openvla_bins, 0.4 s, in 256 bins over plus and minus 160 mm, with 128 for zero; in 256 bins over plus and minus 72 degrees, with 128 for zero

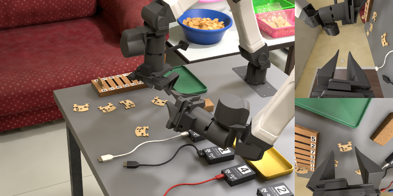R 40 -29 1463, -3 85 53, 83 32 -46, 62. L 63 0 1232, -76 -46 45, -34 88 32, 28. Camera 797, 2 -85 -53

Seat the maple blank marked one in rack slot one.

127 132 130 128 128 128 211 128 127 128 128 128 128 96
